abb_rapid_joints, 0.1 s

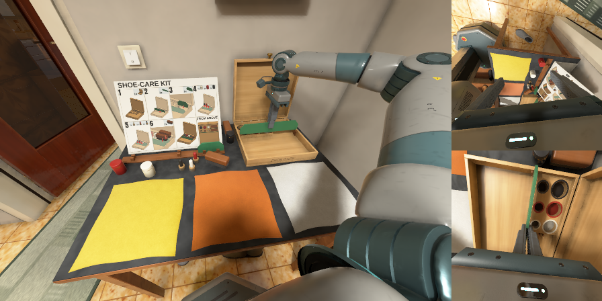R joints 123 62 -122 92 -76 87 -48, 588 -491 81, 0 0 -100, 96 -29 0, 5. L joints 116 60 -86 87 128 -99 -50, 566 336 282, 1 -50 -87, 100 1 0, 128. Torso joints 467. Head -26 41. Camera 130 -37 459, 67 -33 -66, -43 -90 0
T_ROB_R: MoveAbsJ [123.1,62.5,-122.1,92.3,-75.6,87.1,-47.6], vmax, fine, tool0;
T_ROB_R: g_MoveTo 4.9;
T_ROB_L: MoveAbsJ [115.9,59.5,-86.1,87.2,128.3,-98.7,-50.1], vmax, fine, tool0;
T_ROB_L: g_MoveTo 128.0;
Set_torso [466.6];
Set_head [-25.8,41.3];

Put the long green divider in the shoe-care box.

T_ROB_R: MoveAbsJ [122.8,62.6,-122.1,92.4,-75.8,86.9,-47.7], vmax, fine, tool0;
T_ROB_R: g_MoveTo 0.0;
